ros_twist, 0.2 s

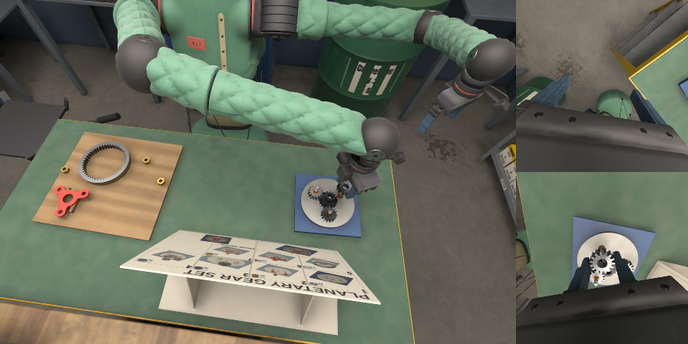R 690 433 81, 0 -1 -100, 93 36 -1, 41. L 494 704 130, 0 0 -100, 50 -87 0, 110. Camera 1044 203 746, -50 -1 -86, -4 100 2

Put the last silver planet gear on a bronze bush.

right_twist: {linear: {x: -0.003, y: 0.000, z: -0.070}, angular: {x: 0.00, y: 0.00, z: 0.00}}
right_gripper: {position: 0.031}
left_twist: {linear: {x: 0.002, y: 0.000, z: -0.001}, angular: {x: 0.00, y: 0.00, z: 0.00}}
left_gripper: {position: 0.110}
